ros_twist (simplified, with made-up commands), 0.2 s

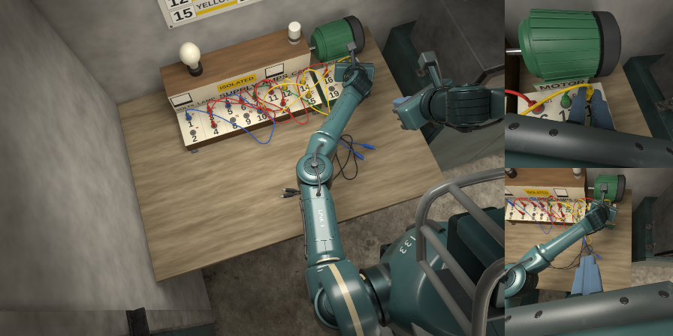R 400 -41 1260, 53 8 -84, 26 -96 8, 0. L 708 -105 946, 70 -30 -65, -39 -92 1, 11. Base. Camera 80 329 2051, 34 -3 -94, -30 -95 -8

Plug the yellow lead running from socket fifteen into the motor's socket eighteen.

right_twist: {linear: {x: 0.000, y: 0.000, z: 0.000}, angular: {x: 0.00, y: 0.00, z: 0.00}}
right_gripper: {position: 0.000}
left_twist: {linear: {x: 0.002, y: -0.017, z: 0.000}, angular: {x: 0.00, y: 0.00, z: 0.00}}
left_gripper: {position: 0.000}
cmd_vel: {linear: {x: 0.000, y: 0.000}, angular: {z: 0.00}}
